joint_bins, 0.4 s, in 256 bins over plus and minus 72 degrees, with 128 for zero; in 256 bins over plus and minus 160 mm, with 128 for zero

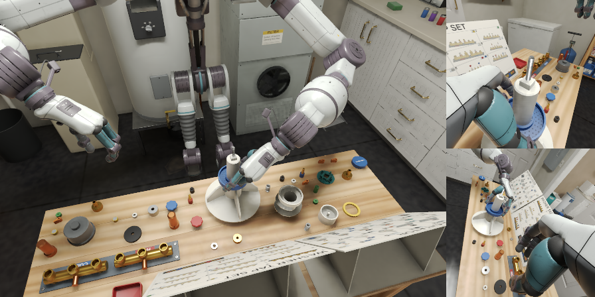R joints 41 78 -35 117 99 -60 -29, 527 -354 334, 0 1 -100, 53 85 1, 49, tips 21 23 153, 34 93 155, 9 93 155. L joints 48 43 -60 103 84 -48 11, 559 12 154, -38 -44 -81, -76 65 1, 63, tips 21 -1 153, 22 -114 155, 9 -55 78. Torso joints 564. Camera 1079 -138 835, -68 15 -72, 23 97 -2

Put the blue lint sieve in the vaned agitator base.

128 128 128 128 128 128 128 106 128 128 128 128 128 128 128 128 128 127 127 128 127 128 129 127 102 128 128 128 128 128 128 128 128 128 128
